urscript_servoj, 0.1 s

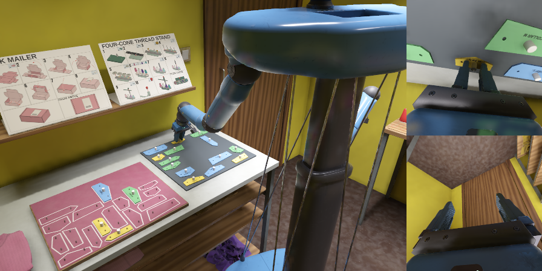R joints 64 -3 125 31 -103 -52, 341 -490 173, 57 0 -82, 0 100 0, 94. L joints 9 32 55 -5 -67 14, 683 328 31, 33 13 -94, -37 93 0, 25. Torso joints 719. Base. Camera -814 637 846, 85 -26 -46, -30 -95 -2
servoj([1.1156, -0.0562, 2.1876, 0.5489, -1.7988, -0.8989]) # right
rq_move(0) # right
servoj([0.1563, 0.5509, 0.9679, -0.0845, -1.1688, 0.2382]) # left
rq_move(186) # left
set_torso([0.719])
set_base([0.000, 0.000, 0.0000])

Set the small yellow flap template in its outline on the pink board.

servoj([0.1555, 0.5522, 0.9679, -0.0847, -1.1701, 0.2389]) # left
rq_move(247) # left
set_base([0.000, 0.000, -0.0001])
